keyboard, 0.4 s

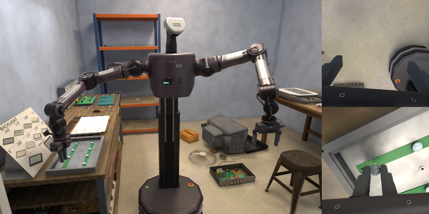R -541 604 1001, 0 100 0, 20 0 98, 16. L 545 521 990, 0 100 0, -100 0 -7, 110. Base. Camera 1418, 0 30 96, 100 1 0

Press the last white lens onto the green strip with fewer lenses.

R> d1 f23 s1 x9
